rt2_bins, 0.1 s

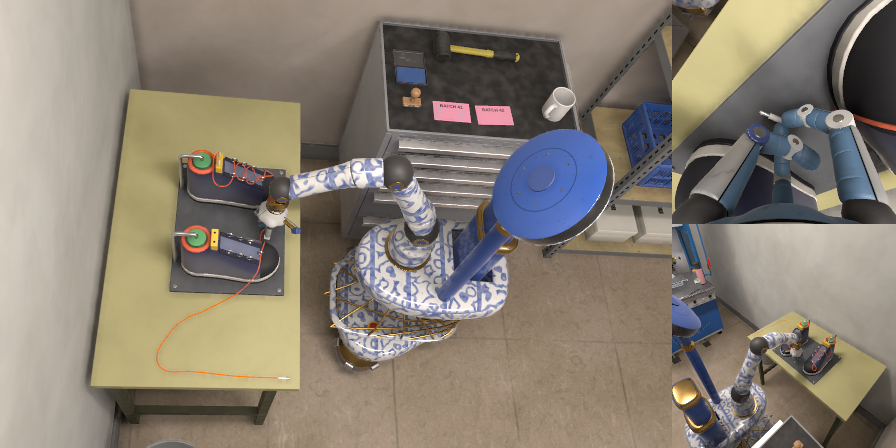R 536 11 25, 9 3 -100, 92 39 9, 13, tips 0 28 100, 8 1 135, -8 1 135. Base. Camera 627 930 1962, -14 -44 -89, -99 -2 17

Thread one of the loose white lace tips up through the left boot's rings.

0 129 128 141 125 123 99 255 128 128 128 128 128 128 128 128 128 128 128 128
